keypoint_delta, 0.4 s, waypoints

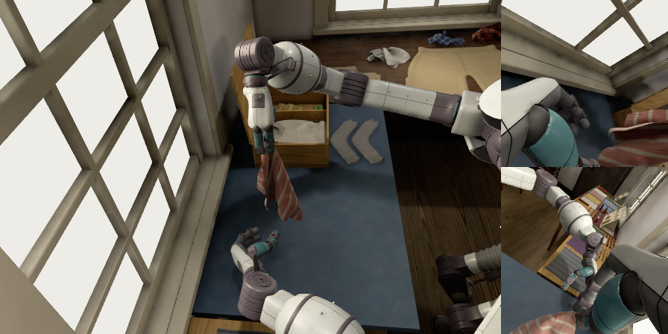R -35 726 875, 1 100 0, -10 0 -99, 0, tips 18 46 154, 30 60 154, 6 61 155. L -67 937 734, 52 24 82, 83 -38 -42, 48, tips 21 -24 153, 30 -92 155, 6 -92 155. Base. Camera 1156, -8 67 74, 99 11 0

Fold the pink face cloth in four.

R500500500501500500501500500t504515496i498492498m500494497 L493507567500494503492497505t500500500i500500500m500501500 B500500500
